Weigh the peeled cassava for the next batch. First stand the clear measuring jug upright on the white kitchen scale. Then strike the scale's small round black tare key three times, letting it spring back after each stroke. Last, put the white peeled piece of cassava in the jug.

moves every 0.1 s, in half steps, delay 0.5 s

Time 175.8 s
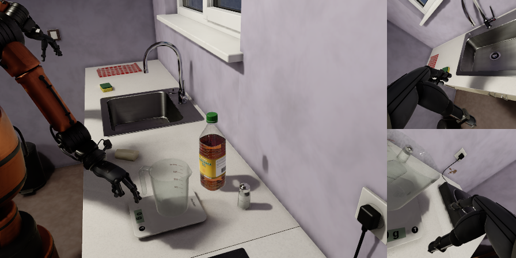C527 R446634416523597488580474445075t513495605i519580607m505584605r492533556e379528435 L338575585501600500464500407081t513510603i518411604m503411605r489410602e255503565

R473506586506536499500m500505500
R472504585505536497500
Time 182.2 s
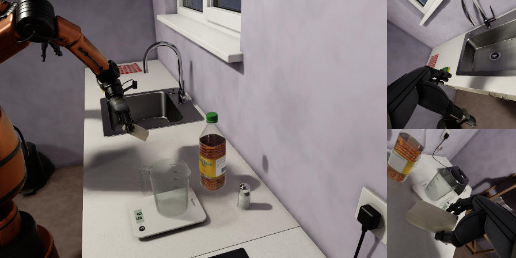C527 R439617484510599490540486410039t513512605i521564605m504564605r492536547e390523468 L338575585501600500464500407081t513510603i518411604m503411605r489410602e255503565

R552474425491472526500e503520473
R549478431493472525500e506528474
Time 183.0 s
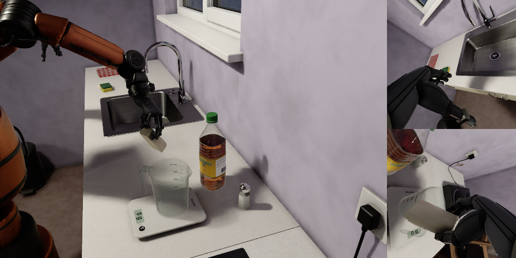C527 R463604448479595476577501436039t513512605i521564605m504564605r492536547e386523454 L339575585501600500464500407081t513510603i518411604m503411605r489410602e255503565

hold
R499498498
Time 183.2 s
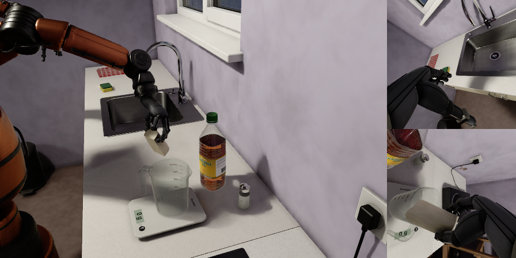C527 R467603441473592471582506443039t513512605i521564605m504564605r492536547e388527453 L339575585501600500464500407081t513510603i518411604m503411605r489410602e254503565

hold
hold
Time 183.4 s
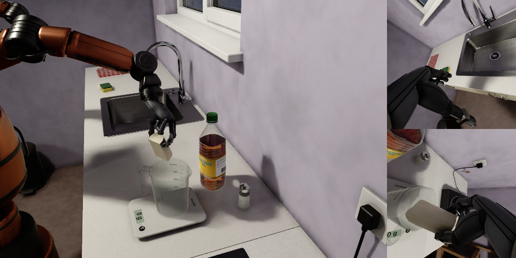C527 R471604435470590468585510449039t513512605i521564605m504564605r492536547e390533452 L339575585501600500464500407081t513510603i518411604m503411605r489410602e254503565

R500512500498500501500
R501528502
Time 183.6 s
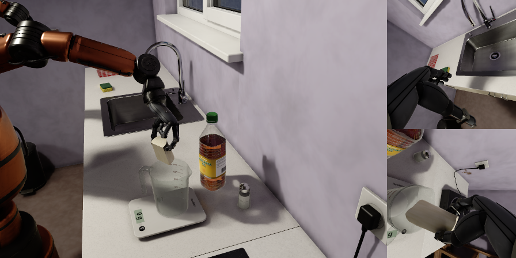C527 R472605433469589467586511450039t513512605i521564605m504564605r492536547e391536452 L339575585501600500464500407081t513510603i518411604m503411605r489410602e254503565

R501550502499500503500t503541484i497477493m501479492
R503568501497502504500
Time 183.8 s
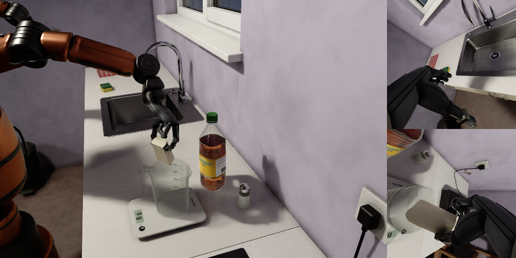C527 R472605433469589467586511451039t513512605i521564605m504564605r492536547e391536452 L338575585501600500464500407081t513510603i518411604m503411605r489410602e254503565

R501578502
R501578502
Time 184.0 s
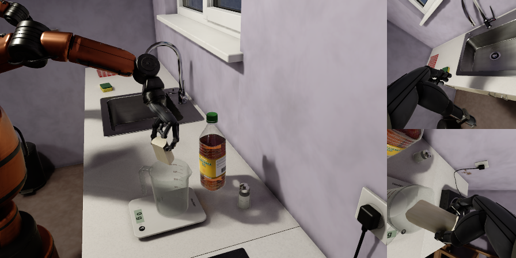C527 R472605433469589467586511450039t513512605i521564605m504564605r492536547e391536452 L339575585501600500464500407081t513510603i518411604m503411605r489410602e254503565

R500574500
R498574501
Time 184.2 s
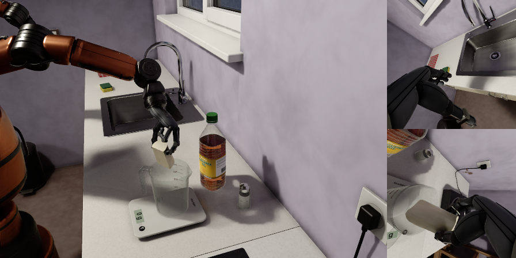C527 R472609433469589466586511450039t513512605i521564605m504564605r492536547e392538452 L338575585501600500464500407081t513510603i518411604m503411605r489410602e254503565

R500566500
R500556500
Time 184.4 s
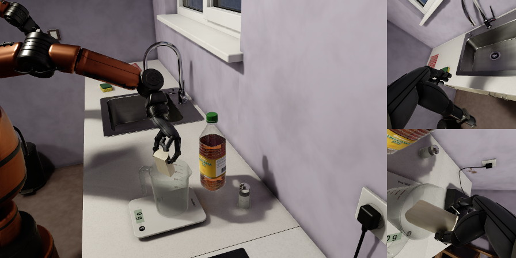C527 R473618434467588465585512450039t513512604i520564605m506564605r492536547e394544453 L338575585501600500464500407081t513510603i518411604m503411605r489410602e254503565

R500542500
R499528498
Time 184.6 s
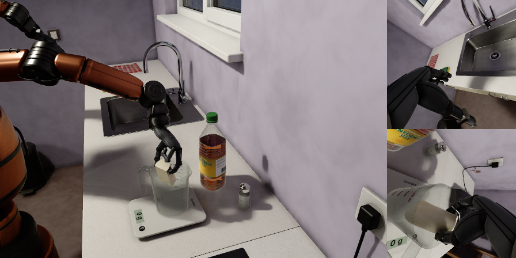C527 R473626434467588465585512450039t513512604i520563605m507564605r492536547e395550454 L339575585501600500464500407081t513510603i518411604m503411605r489410602e254503565

R500516500
R498510501
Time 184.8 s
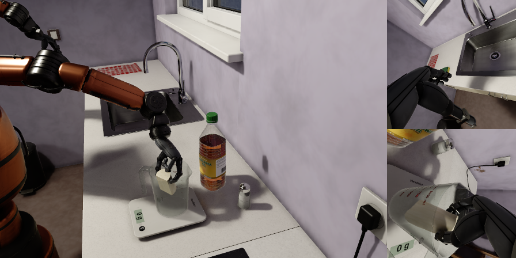C527 R473635434467588465585512450039t513512604i520563605m507564605r492536547e396556455 L338575585501600500464500407081t513510603i518411604m503411605r489410602e254503565

hold
hold
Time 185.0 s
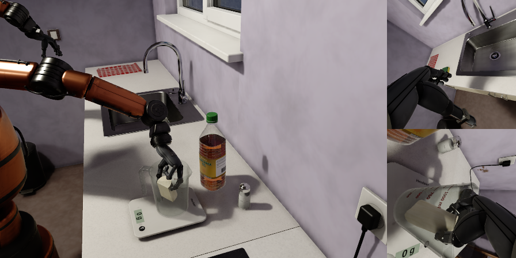C527 R473641434467588465585512450039t513512604i520563605m507564605r492536547e397561456 L339575585501600500464500407081t513510603i518411604m503411605r489410602e254503565

hold
R500502500t502523495i498488498m499489497
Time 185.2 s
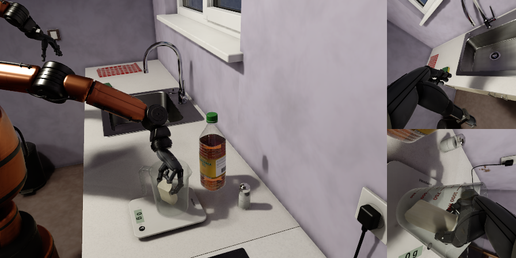C527 R473643434467588465585512450039t513512604i520563605m507564605r492536547e397564457 L339575585501600500464500407081t513510603i518411604m503411605r489410602e254503565

Rt501500500i500500501m500499500
Rt500498500i500502500m500502500
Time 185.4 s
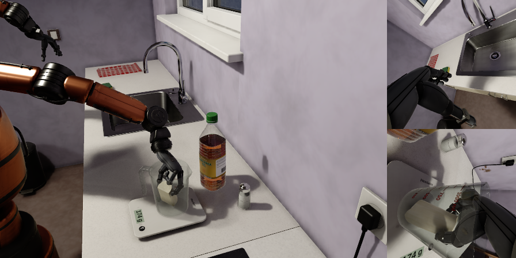C527 R473644434467588465586512450040t512512604i520563605m506564605r492536547e397566458 L338575585501600500464500407081t513510603i518411604m503411605r489410602e254503565

Rt500497500i500504500m501504500
Rt500492499i500509499m500510500r500499502
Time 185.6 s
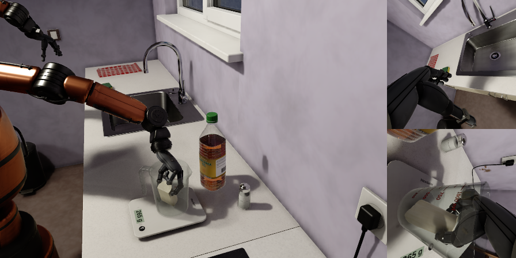C527 R473644434467588465586512450040t512512604i520563605m506564605r492536547e397565458 L338575585501600500464500407081t513510603i518411604m503411605r489410602e254503565

Rt500495500i500509500r500498505
Rt501497500i500504500m499504500r500498505
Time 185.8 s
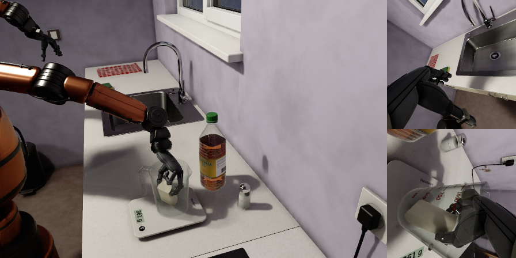C527 R473644434467588465586512450040t512511604i520564605m506564605r492536547e397566458 L338575585501600500464500407081t513510603i518411604m503411605r489410602e254503565

Rt500502500m499499500r500499505
R500490500t500504500r500500504
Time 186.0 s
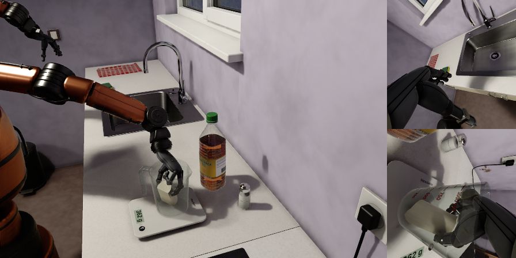C527 R473644434467588465586512450044t512508604i520565606m506565605r492536547e397566458 L338575585501600500464500407081t513510603i518411604m503411605r489410602e254503565

R500476500i500499500r500500503
R500458500r500500502
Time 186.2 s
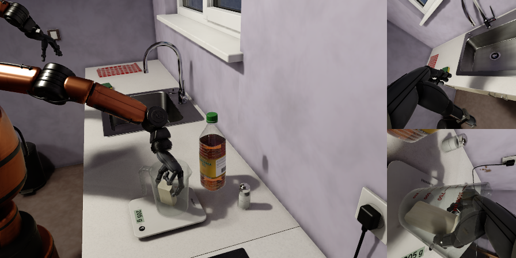C527 R473645434467588465586512450053t512504604i520570605m507571605r492535548e397566458 L339575585501600500464500407081t513510603i518411604m503411605r489410602e254503565

R497438499
R499426498r500500501
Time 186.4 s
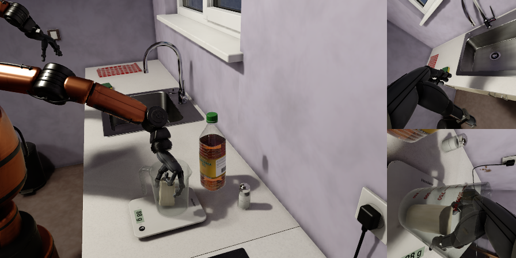C527 R473644434467588465586512450058t512503604i520573605m506573605r492534551e397566458 L338575585501600500464500407081t513510603i518411604m503411605r489410602e254503565

R499424498
R495422498
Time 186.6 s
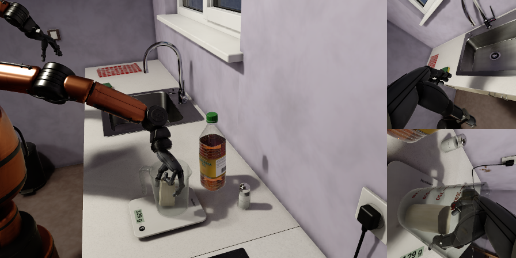C527 R473643434467588465586512450054t512505604i520572605m505572605r492534554e397565458 L339575585501600500464500407081t513510603i518411604m503411605r489410602e254503565

R485420494
R471420489
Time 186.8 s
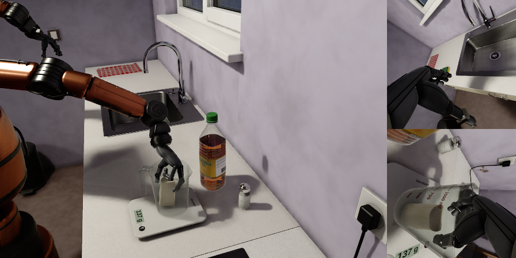C527 R473638434467588465586512450053t512506604i520572605m505572605r492534555e397561457 L339575585501600500464500407081t513510603i518411604m503411605r489410602e254503565

R453420478
R448430477e457418469
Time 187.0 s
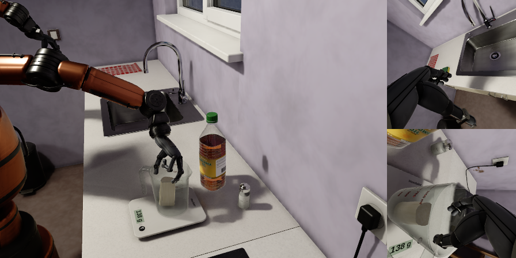C527 R473629434467588465586512450053t512506604i520572605m505571605r492534555e396555455 L338575585501600500464500407081t513510603i518411604m503411605r489410602e254503565

R455448482e466440476
R473470488
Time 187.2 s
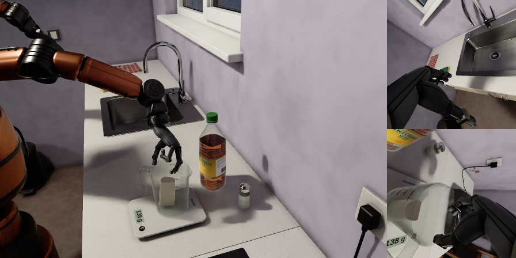C527 R472621433467588465586512450053t512507604i520572605m505571605r492534556e395548454 L339575585501600500464500407081t513510603i518411604m503411605r489410602e254503565

R490488494
hold
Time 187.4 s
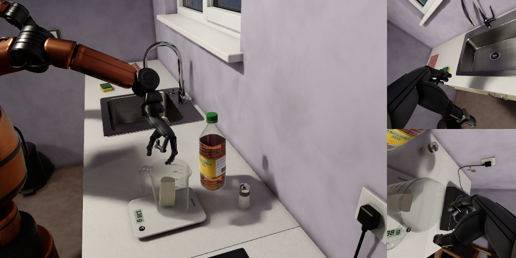C527 R468612432467588465586512450053t512507604i520572605m505571605r492534556e392539451 L339575585501600500464500407081t513510603i518411604m503411605r489410602e254503565

hold
hold
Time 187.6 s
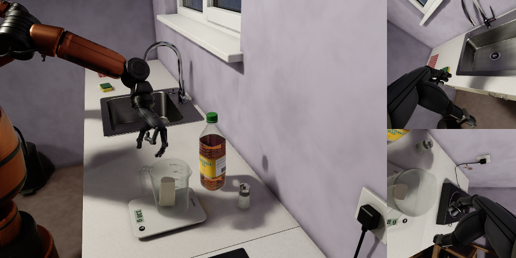C527 R462605429467588465586512450053t512507604i520572605m505571605r492534556e387530448 L338575585501600500464500407081t513510603i518411604m503411605r489410602e254503565

hold
hold
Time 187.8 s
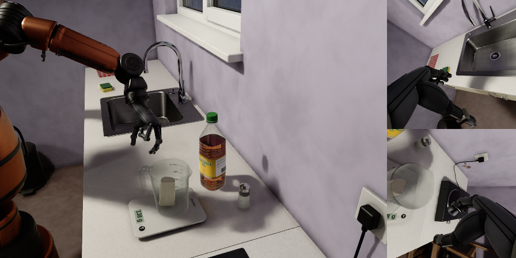C527 R460602428467588465586512450053t512507604i520572605m505571605r492534556e384525446 L338575585501600500464500407081t513510603i518411604m503411605r489410602e255503565

hold
hold
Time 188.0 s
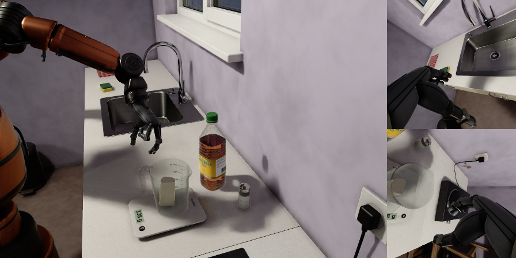C527 R460602428467588465586512450053t512507604i520572605m505571605r492534556e384525446 L339575585501600500464500407081t513510603i518411604m503411605r489410602e255503565

hold
hold
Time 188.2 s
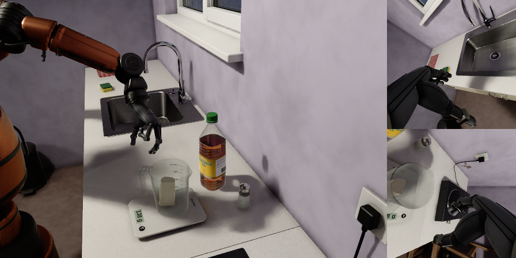C527 R460602428467588465586512450053t512507604i520572605m505571605r492534556e384525446 L338575585501600500464500407081t513510603i518411604m503411605r489410602e255503565

hold
hold
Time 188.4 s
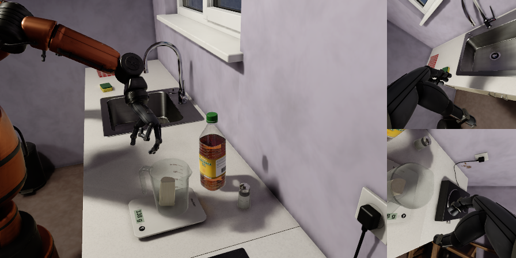C527 R460602428467588465585512450053t512507604i520572605m505571605r492534556e384525446 L338575585501600500464500407081t513510603i518411604m503411605r489410602e255503565

hold
hold
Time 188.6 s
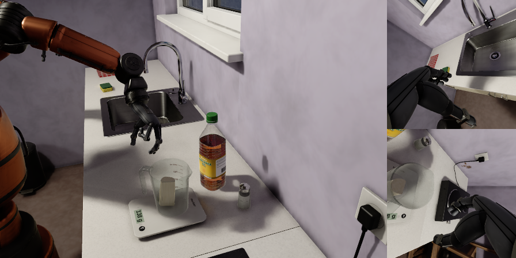C527 R460602428467588465585512450053t512507604i520572605m505571605r492534556e384525446 L339575585501600500464500407081t513510603i518411604m503411605r489410602e255503565

hold
hold
